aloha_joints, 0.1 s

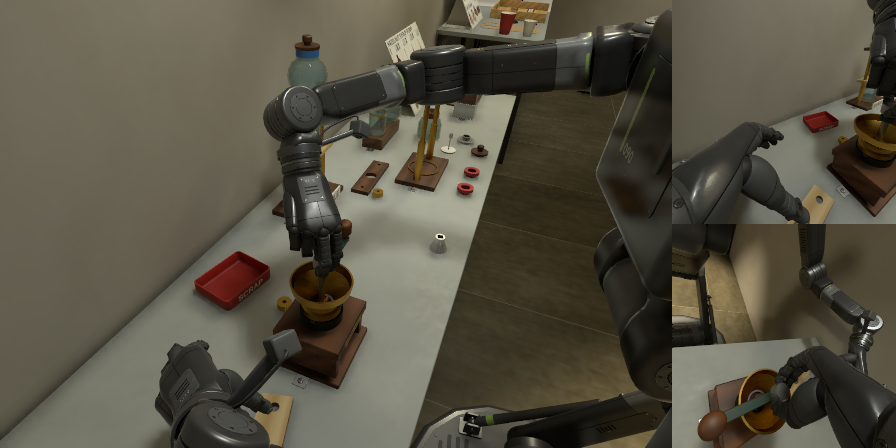R joints 78 11 -83 66 112 -77 -74, 456 50 211, 0 0 -100, -56 83 0, 20, tips 16 28 124, 24 62 126, 6 63 126, -10 42 56, -22 42 51. L joints 25 39 -13 83 84 -62 -14, 518 253 162, -5 -56 -83, -92 34 -17, 96, tips 15 12 123, 21 -106 124, 4 -106 125, -13 -107 122, -28 -104 102. Torso joints 328. Base. Camera 311 547 650, 20 -79 -58, -96 -26 2
[0.430, 0.674, -0.220, 1.449, 1.463, -1.086, -0.237, 1.00, 0.015, 0.012, 0.123, 0.021, -0.106, 0.124, 0.004, -0.106, 0.125, -0.013, -0.107, 0.122, -0.028, -0.104, 0.102, 1.362, 0.183, -1.447, 1.144, 1.947, -1.341, -1.293, 0.20, 0.016, 0.028, 0.124, 0.024, 0.062, 0.126, 0.006, 0.063, 0.126, -0.010, 0.042, 0.056, -0.022, 0.042, 0.051, 0.328, 0.000, 0.000, 0.000]

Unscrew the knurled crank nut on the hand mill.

[0.431, 0.673, -0.221, 1.449, 1.463, -1.086, -0.237, 1.00, 0.015, 0.012, 0.123, 0.021, -0.106, 0.124, 0.004, -0.106, 0.125, -0.013, -0.107, 0.122, -0.028, -0.104, 0.102, 1.381, 0.019, -1.438, 0.868, 1.973, -1.624, -1.700, 0.05, 0.015, 0.036, 0.122, 0.023, 0.057, 0.124, 0.006, 0.059, 0.124, -0.011, 0.042, 0.056, -0.021, 0.041, 0.051, 0.328, 0.000, 0.000, 0.000]
